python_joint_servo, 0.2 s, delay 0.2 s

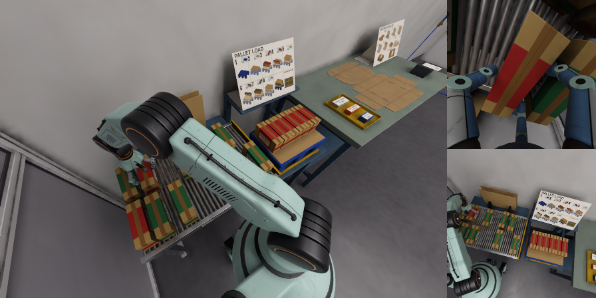R joints -32 52 72 -3 50 -53, 520 330 82, 0 1 -100, 5 100 1, 90, tips 0 -53 147, 46 26 147, -45 26 147. Torso joints 306. Base. Head -31 55. Camera 32 173 748, 49 -30 -82, -52 -85 0
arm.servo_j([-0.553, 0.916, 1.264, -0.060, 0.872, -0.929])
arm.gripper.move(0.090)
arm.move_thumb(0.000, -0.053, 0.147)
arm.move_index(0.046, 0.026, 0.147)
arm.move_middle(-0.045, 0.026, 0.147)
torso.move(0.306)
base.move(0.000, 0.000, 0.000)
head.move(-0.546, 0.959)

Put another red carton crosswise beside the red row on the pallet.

arm.servo_j([-0.551, 0.944, 1.264, -0.062, 0.842, -0.928])
arm.gripper.move(0.069)
arm.move_thumb(0.000, -0.044, 0.146)
arm.move_index(0.030, 0.018, 0.145)
arm.move_middle(-0.033, 0.018, 0.145)
